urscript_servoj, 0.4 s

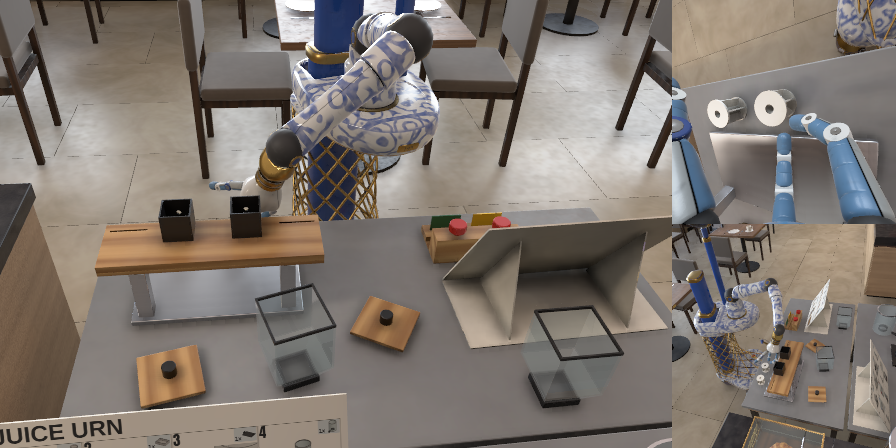R joints 9 66 -55 93 33 47 -102, 331 -419 72, -35 -25 -90, 74 51 -43, 78, tips 0 -111 129, 14 8 147, -13 8 146. Torso joints 528. Base. Camera 1359 -664 891, -72 32 -62, 39 92 3
servoj([0.1605, 1.1605, -0.9532, 1.6177, 0.5813, 0.8192, -1.7795])
rq_move(114)
set_thumb([0.000, -0.111, 0.129])
set_index([0.014, 0.008, 0.147])
set_middle([-0.013, 0.008, 0.146])
set_torso([0.528])
set_base([0.000, 0.000, 0.0000])

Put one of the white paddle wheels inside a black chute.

servoj([0.2043, 1.2095, -0.9029, 1.6110, 0.6007, 0.7552, -1.7838])
rq_move(116)
set_thumb([0.000, -0.110, 0.130])
set_index([0.013, 0.008, 0.147])
